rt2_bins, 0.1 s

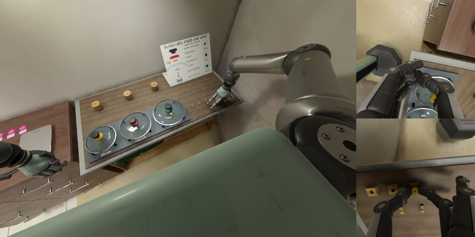R 514 -525 37, 1 2 -100, -7 100 2, 12, tips 0 -16 144, 23 88 141, 0 13 145, -23 88 140. L 406 443 156, 0 0 -100, 98 20 0, 0, tips 0 5 140, 23 6 142, 0 -5 146, -23 6 142. Base. Camera 115 -26 735, 47 -20 -86, -38 -92 0

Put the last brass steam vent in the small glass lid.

0 128 128 135 128 128 128 255 128 129 128 128 130 127 128 128 128 128 127 129 128 128 128 128 128 128 255 128 133 131 128 125 130 128 125 130 128 126 130 128 128 128
